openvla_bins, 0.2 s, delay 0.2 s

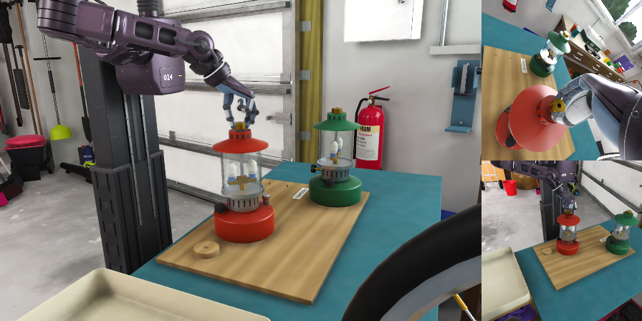R -2 -90 910, 3 96 28, 96 -11 27, 19, tips 11 22 104, 20 54 105, 5 54 105, -9 36 47, -18 35 42. Base. Camera 1281, -4 -96 -28

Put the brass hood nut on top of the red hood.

128 128 128 131 203 149 13 128 128 128 128 128 128 128 128 128 128 128 128 128 128 128 128 128 128
